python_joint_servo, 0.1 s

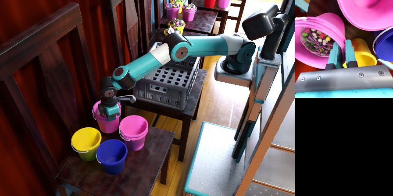R joints -44 70 50 12 60 168, 704 313 612, 8 -8 -99, -72 69 -11, 11. Torso joints 434. Camera 277 1012 1439, 25 -70 -66, -94 -34 1
arm.servo_j([-0.775, 1.219, 0.870, 0.215, 1.040, 2.925])
arm.gripper.move(0.011)
torso.move(0.434)

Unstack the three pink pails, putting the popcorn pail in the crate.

arm.servo_j([-0.776, 1.218, 0.869, 0.220, 1.042, 2.921])
arm.gripper.move(0.000)
torso.move(0.458)
